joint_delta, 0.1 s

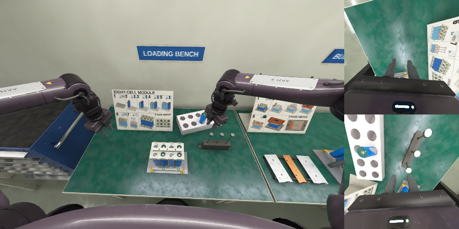R joints 106 35 -118 93 -71 12 27, 517 -189 222, 0 0 -100, -88 -48 0, 31. L joints 120 64 -132 105 -73 8 22, 445 358 226, 0 0 -100, 96 -27 0, 31. Torso joints 880. Base. Camera 131 6 738, 66 3 -75, 5 -100 0

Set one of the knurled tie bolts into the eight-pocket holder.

R499499499496501502497500 L498496501498501501501500 B489515468
